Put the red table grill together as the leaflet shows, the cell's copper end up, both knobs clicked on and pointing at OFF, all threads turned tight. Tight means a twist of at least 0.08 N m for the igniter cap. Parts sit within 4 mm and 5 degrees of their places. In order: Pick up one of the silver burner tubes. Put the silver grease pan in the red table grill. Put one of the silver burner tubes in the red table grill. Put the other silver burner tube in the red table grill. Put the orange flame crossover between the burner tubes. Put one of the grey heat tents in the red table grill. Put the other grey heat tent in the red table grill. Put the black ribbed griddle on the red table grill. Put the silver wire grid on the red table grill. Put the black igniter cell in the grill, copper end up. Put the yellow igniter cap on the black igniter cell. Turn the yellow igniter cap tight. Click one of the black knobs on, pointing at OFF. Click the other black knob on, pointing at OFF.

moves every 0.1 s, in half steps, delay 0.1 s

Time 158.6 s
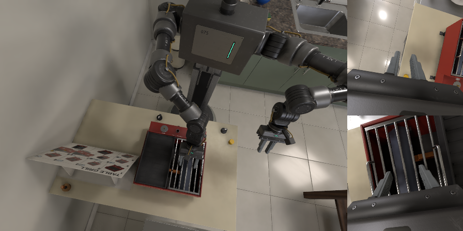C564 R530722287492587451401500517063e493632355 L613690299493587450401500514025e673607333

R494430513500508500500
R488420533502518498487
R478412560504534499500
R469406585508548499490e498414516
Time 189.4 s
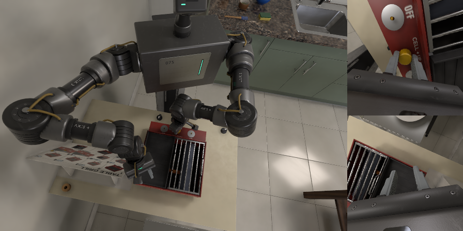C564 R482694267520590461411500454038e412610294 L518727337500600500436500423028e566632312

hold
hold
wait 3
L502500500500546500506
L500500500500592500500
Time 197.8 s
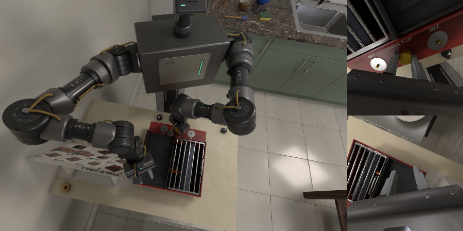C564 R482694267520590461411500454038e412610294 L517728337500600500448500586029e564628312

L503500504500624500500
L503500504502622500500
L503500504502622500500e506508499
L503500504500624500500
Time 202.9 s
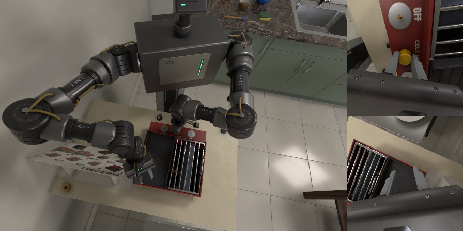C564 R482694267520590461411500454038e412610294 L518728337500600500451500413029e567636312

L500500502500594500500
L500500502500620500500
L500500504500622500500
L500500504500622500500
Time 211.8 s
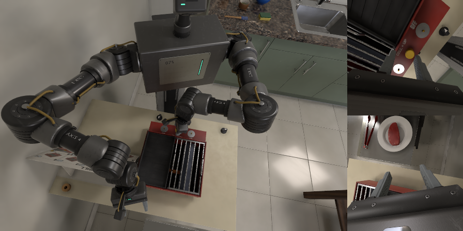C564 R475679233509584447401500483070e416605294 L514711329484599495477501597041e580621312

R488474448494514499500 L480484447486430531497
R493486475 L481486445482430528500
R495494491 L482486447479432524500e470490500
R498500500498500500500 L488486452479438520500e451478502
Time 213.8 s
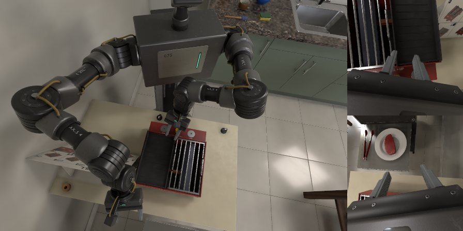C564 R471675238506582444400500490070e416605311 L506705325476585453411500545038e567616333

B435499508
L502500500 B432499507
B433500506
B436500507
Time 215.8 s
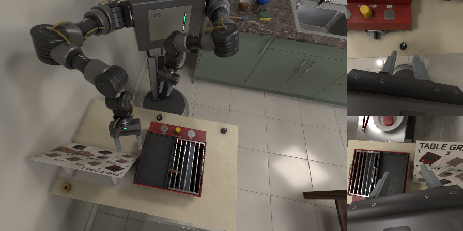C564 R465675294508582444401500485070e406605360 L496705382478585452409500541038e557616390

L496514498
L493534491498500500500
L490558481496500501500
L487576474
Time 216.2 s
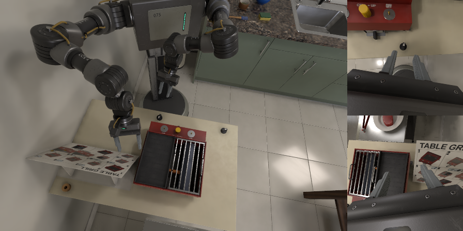C564 R465675294508582444401500485070e406605360 L495709381478584451409500541038e556622389

L486592470496500503500
L484598470494500503500
L486592470
L487576474494502501500
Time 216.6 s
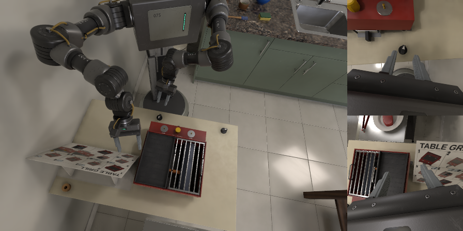C564 R465675294508582444401500485070e406605360 L492727375477582448409500541038e557641388

L490556481e517566506
L493538489e519556506
L499520496498500502500
hold
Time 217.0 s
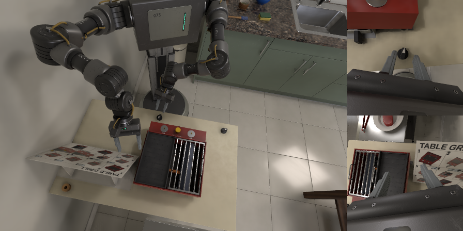C564 R465675294508582444401500485070e406605360 L490738372476581447409500542038e560652389

hold
hold
hold
L495514491
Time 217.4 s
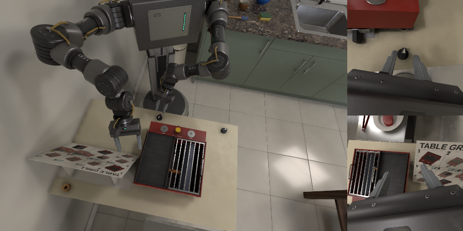C564 R465675294508582444401500485070e406605360 L490738372476581446409500541038e560652389

L492532481
L491550479e503542508
L492554481e512560516
L495550489e512556516
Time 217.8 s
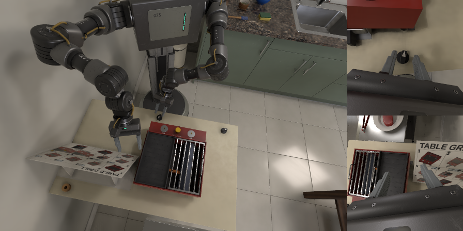C564 R465675294508582444401500485070e406605360 L488746368476581446409501541038e561660391

L499538496
L500522500
hold
hold
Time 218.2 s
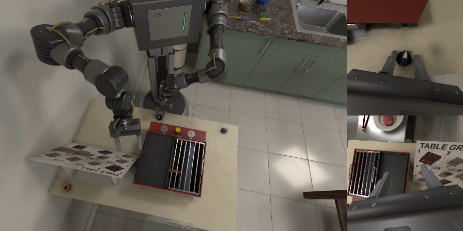C564 R465675294508582444401500485070e406605360 L488752367476581446409500541038e561664392

L500498500500500500462
hold
hold
hold
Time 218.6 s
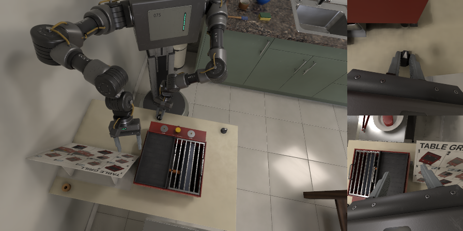C564 R465675294508582444401500485070e406605360 L488752367476581446409500541012e561664392

hold
hold
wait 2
L502480500
L502456498
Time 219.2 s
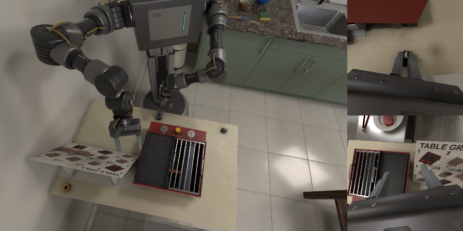C564 R465675294508582444401500485070e406605360 L488751367476581446409500542012e561664392

L503426490500498500500
L506408481500494500500
L513392459500488500500e500422482
L520390436500482500500
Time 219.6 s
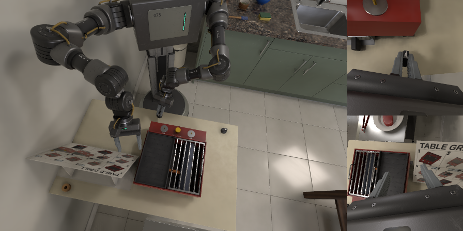C564 R465675294508582444401500485070e406605360 L490734364477580445408500538012e563653389

L529406413502478500500
L532428401500474500500
L534456407500476500500
L525480425500480500500
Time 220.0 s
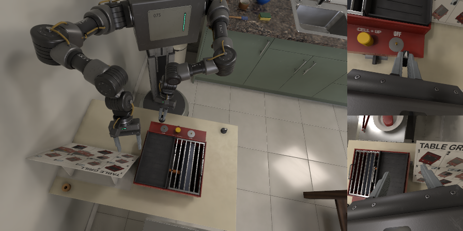C564 R465675294508582444401500485070e406605360 L495719346486581443403500523012e563642388

L518504450500488500500
L509516473498492500500
L503514490
hold
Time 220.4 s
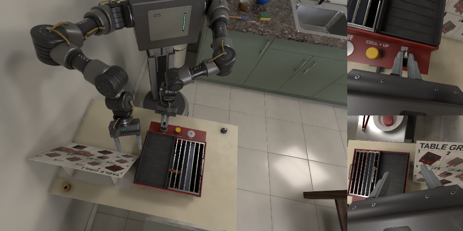C564 R465675294508582444401500485070e406605360 L498720339490581442401500516012e562643388

hold
hold
L502504500
L502508500
L502510500502500500500
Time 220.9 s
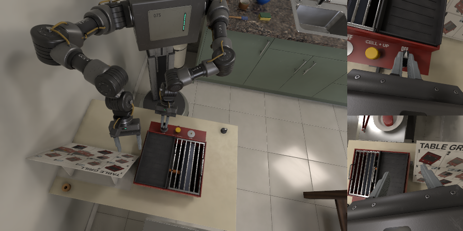C564 R465675294508582444401500485070e406605360 L498721339490581442401500517012e562644388

L502510500
L500512500
L500512500
L500512502
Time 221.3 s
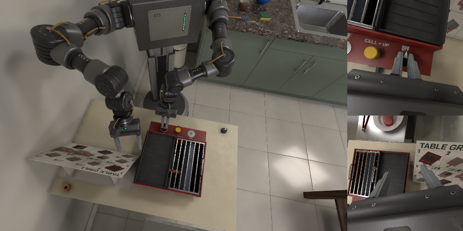C564 R465675294508582444401500485070e406605360 L498723339490581442401500516012e562645388

L500512500
L500512500
L500512500
L500508500
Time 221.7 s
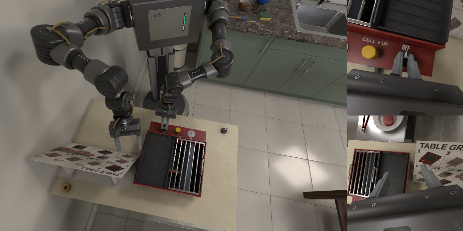C564 R465675294508582444401500485070e406605360 L498726339490581442401500517012e562647388

hold
L500506500
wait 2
L502512500
L502516500
L502522500
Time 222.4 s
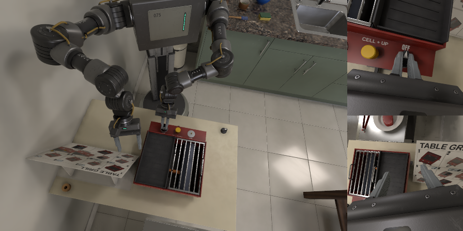C564 R465675294508582444401500485070e406605360 L498726339490581442401500516012e562647388

L502526500
hold
hold
L500516500
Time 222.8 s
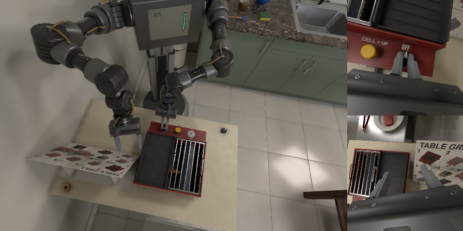C564 R465675295508582443401500485070e406605360 L498726339490580441401500516012e562647388

L500508500
L500502500
L502498500
L502496500
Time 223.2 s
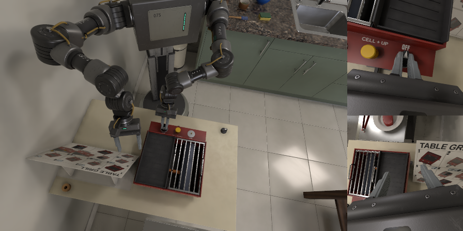C564 R465675294508582444401500485070e406605360 L498726339490580441401500517012e562647388

hold
hold
L500500500500500500500
hold
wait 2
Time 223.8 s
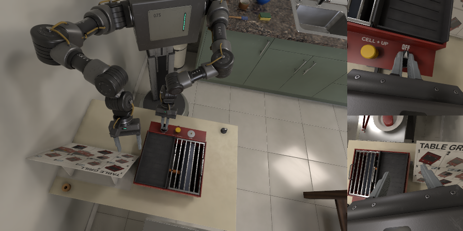C564 R465675294508582444401500485070e406605360 L498726339490581442401500517012e562647388

L500500500500500500526
hold
hold
hold
hold
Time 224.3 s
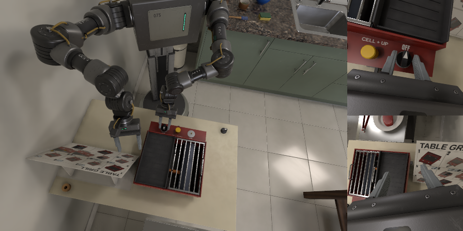C564 R465675294508582444401500485070e406605360 L498726339490581442401500517038e562647388

hold
L502478502
L504458500
L510444499502494500500
L524450501502486498500
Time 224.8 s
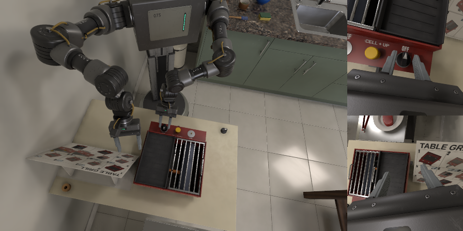C564 R465675294508582444401500485070e406605360 L499720339491581442401500516038e563643388

L548464504502472498500
L574486505502458498500e502476498
L598500506504442500500e496460498
L616504508504432500500e488442499
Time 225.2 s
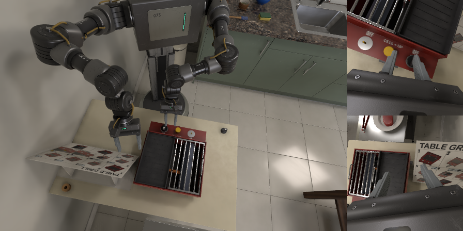C564 R465675294508582444401500485070e406604360 L512715339506582443401500489038e564637388

L626506510504426500500e488440501
L630512512506422501500e492448503
L629516514506422503500e496458503
L629520516504422502500e500468504
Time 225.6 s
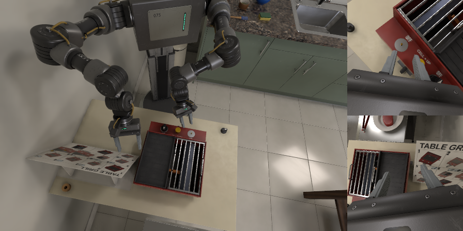C564 R465675294508582444401500485070e406605360 L536717341531584455419499442038e562627388

L627522516504422502500e508490501
L627526516504422502500e522516499
L623534517504424502500e536534500
L623540517504424502500e534542500
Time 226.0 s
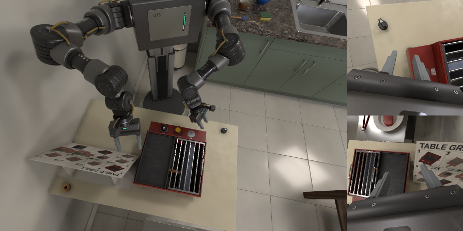C564 R465675294508582444401500485070e406605360 L561723344547585478459499409038e567628388

L621546517501424504500e532542500
L615548516501428504500e526548499
L599552516500438504500
L577550512500450502500
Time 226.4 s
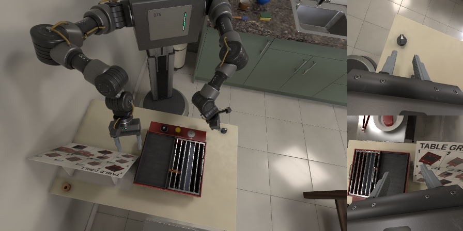C564 R465675294508582444401500485070e406605360 L583732347549587503506500400038e572638389

L555540509500464502500
L535528506500476500500
L518514502
L504504500498496500500
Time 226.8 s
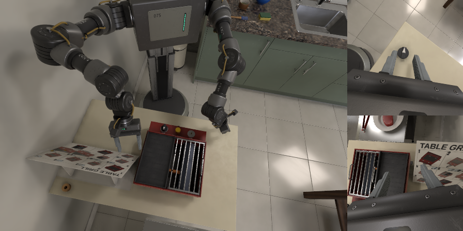C564 R465675294508582444401500485070e406605360 L592738348547587513525500403038e572646389

hold
hold
hold
L506518503
L511534505
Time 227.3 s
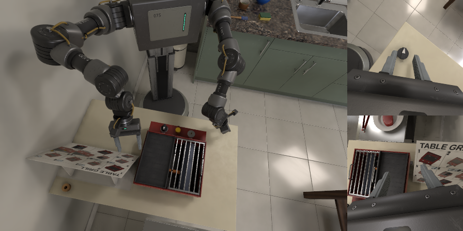C564 R465675294508582444401500485070e406605360 L592739348547588512526499403038e573646389

L513552506
L512554503
L508552503
L502538502
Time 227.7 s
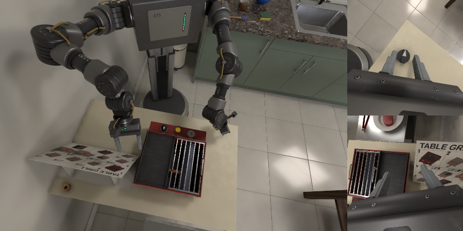C564 R465675294508582444401500485070e406605360 L594748349547587512526500403038e571655390

L500520502
L500506500
hold
L500500500500500500462
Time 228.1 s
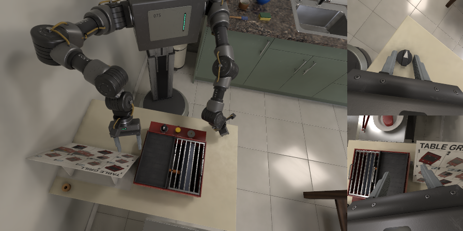C564 R465675294508582444401500485070e406605360 L594752349547587512525500403038e570658391

hold
hold
hold
hold
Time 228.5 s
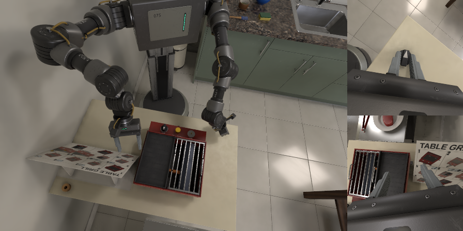C564 R465675294508582444401500485070e406605360 L594752349547587512525500403012e570658391

hold
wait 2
L496480500500504500500
L490460497500510500500
L477444489500526500500
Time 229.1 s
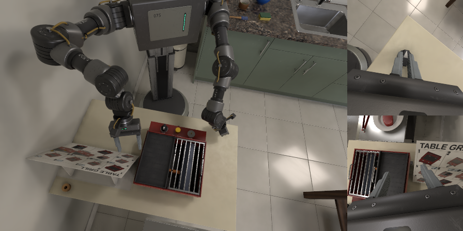C564 R465675294508582444401500485070e406605360 L594750349547587511524499403012e572654390

L461442487502542500500
L446430481502560500500e521410495
Re500500500 L434422476500570500500e512402498
L427420473500574500500e506402501
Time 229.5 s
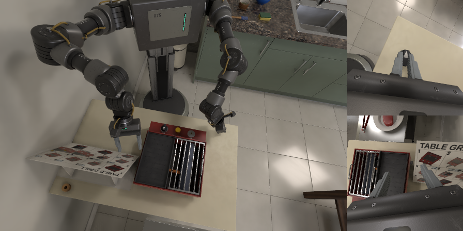C564 R465675294508582444401500485070e406605360 L586738346549587496492500400012e576637389

L425426475500576500500e511422505
L425436475500576500500e515438508
L425446475500576502500e521448511
L423458474500576502500e525470509
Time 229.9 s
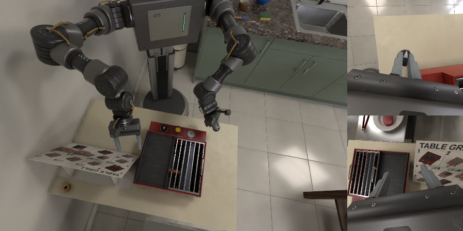C564 R465675294508582444401500485070e406605360 L571724341541587472444500417012e578623390

L422470476500576500500e525480509
L422482478500578500500
L422490478500576500500
L422498480500576500500
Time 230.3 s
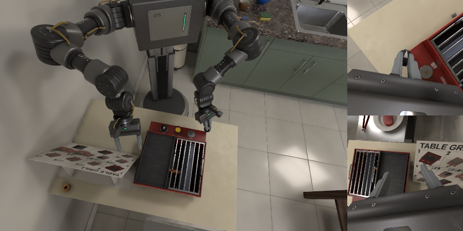C564 R465675294508582444401500485070e406605360 L555718336521587456410500457012e582620392

L422502480500574502500
L431502485500564502500
L445504489500552502500
L465510494500536500500
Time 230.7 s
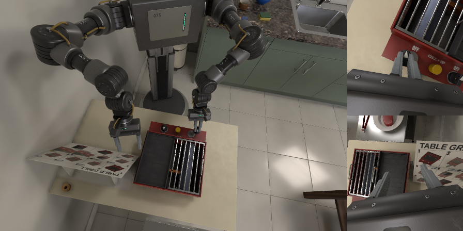C564 R465675294508582444401500485070e406605360 L541718333499587451400500503012e584620392

L478518495500522500500
L490514497500510500500
L496508500
hold
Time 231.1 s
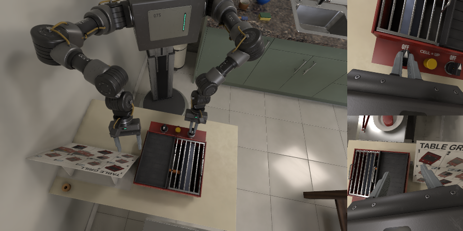C564 R465675294508582444401500485070e406605360 L536721332492587452401501517012e584622392

L502500502
hold
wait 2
L502504502
L504508502500500502500
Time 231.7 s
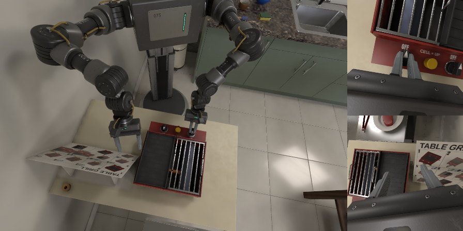C564 R465675294508582444401500485070e406605360 L537721332492587452401500517012e584622392

L504512502
L502512500
L498512500
L498512502
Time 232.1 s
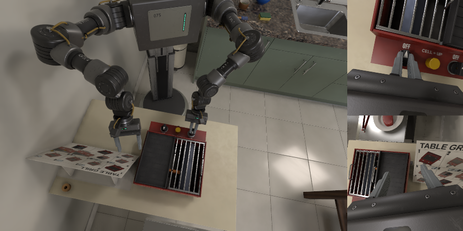C564 R465675294508582444401500485070e406605360 L537723333492587452401500517012e585624392

L498512502
L500512500
L500512500e502518498
L502512500e510522501
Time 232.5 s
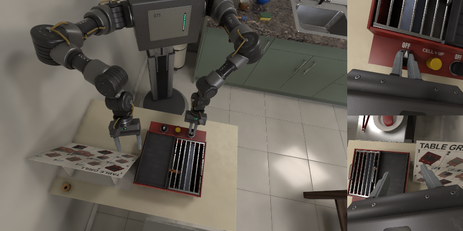C564 R465675294508582444401500485070e406605360 L537726333492587452401500517012e585627392

hold
hold
hold
hold
L500510500
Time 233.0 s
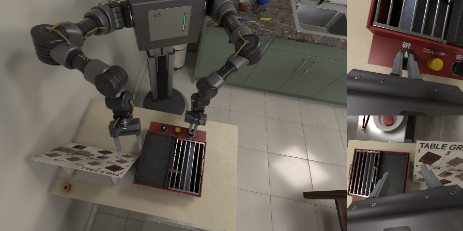C564 R465675294508582444401500485070e406605360 L537726333491587452401500517012e586628392

L500514500
L500520500
L500524500
hold
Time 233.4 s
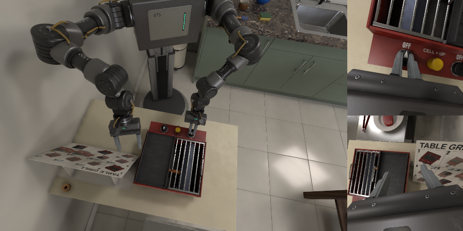C564 R465675295508582444401500485070e406605360 L537727333492587451401500517012e586629392

hold
L502514500504500500500
L502508500
L502502500
L502496500
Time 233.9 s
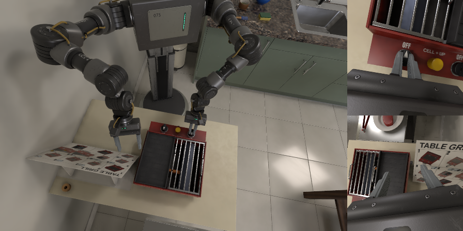C564 R465675294508582444401500485070e406605360 L537727333491587452401500517012e586629392

hold
hold
hold
L500500502500500500500
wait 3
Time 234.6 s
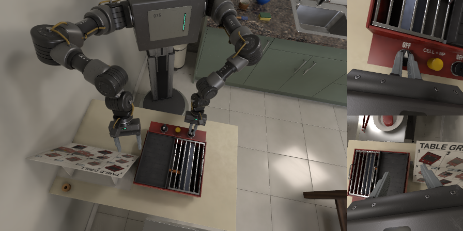C564 R465675294508582444401500485070e406605360 L537727333491587452401499517012e586629392

L500500502500500500526
hold
hold
hold
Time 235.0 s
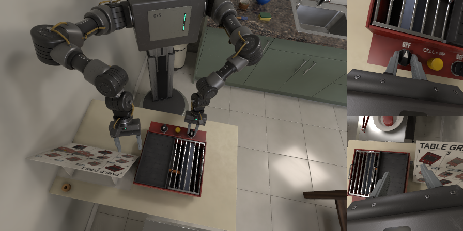C564 R465675294508582444401500485070e406605360 L537727333491587452401499517038e586629392

hold
hold
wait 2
L502476500
L504454500500500500504
